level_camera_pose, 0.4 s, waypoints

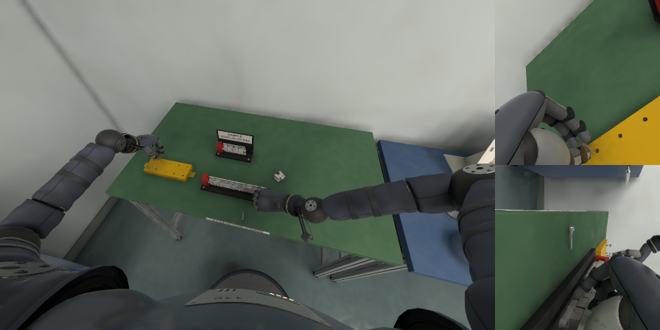R 55 618 312, -16 65 74, -98 0 -21, 24, tips 16 20 125, 15 74 126, 7 44 74, -10 41 66, -21 39 59. L -374 588 481, -4 100 3, -24 2 -97, 0, tips 15 -40 125, 24 -57 126, 7 -53 125, -10 -41 61, -21 -40 55. Base. Head 7 54. Camera 651, 0 81 59, 100 0 0
R514654328484565574402500479024t500500500i500500500m500500500r500500500l500500500 L406647370496600503476502403000t500500500i500500500m500500500r500500500l500500500 B500500500 E500500

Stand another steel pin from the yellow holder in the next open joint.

R515654327484564575402500480026t497499499i500501500 L407640370496600503477502403000t500495498i500503500m500502499r500499500
